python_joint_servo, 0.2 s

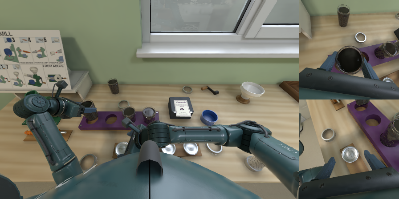R joints 48 22 -86 121 36 -63 -157, 295 100 85, 17 60 -78, 96 -27 0, 86. L joints 13 -3 29 123 25 -105 137, 454 297 140, 60 -29 -75, -44 -90 0, 67. Torso joints 395. Base. Head 0 47. Camera 109 0 563, 68 0 -73, 0 -100 0
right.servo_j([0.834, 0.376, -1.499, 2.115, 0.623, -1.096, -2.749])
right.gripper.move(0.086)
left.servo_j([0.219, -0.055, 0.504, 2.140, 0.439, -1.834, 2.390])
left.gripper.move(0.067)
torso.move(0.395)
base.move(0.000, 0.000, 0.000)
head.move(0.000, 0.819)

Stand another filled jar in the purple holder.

right.servo_j([0.834, 0.377, -1.498, 2.116, 0.622, -1.097, -2.748])
left.servo_j([0.178, -0.050, 0.520, 2.141, 0.501, -1.841, 2.325])
left.gripper.move(0.057)
head.move(0.002, 0.818)
